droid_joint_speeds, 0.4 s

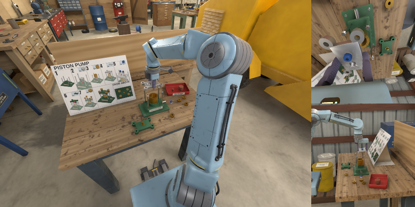R joints 43 25 52 95 -45 84 -100, 535 -48 183, 0 0 -100, -100 0 0, 55. Torso joints 380. Base. Camera 17 153 572, 67 -28 -69, -38 -92 0

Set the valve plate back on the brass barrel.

[0.10, -0.07, 0.02, 0.24, 0.11, -0.23, 0.08, 0.42, 0.000, 0.000, 0.000, 0.000]
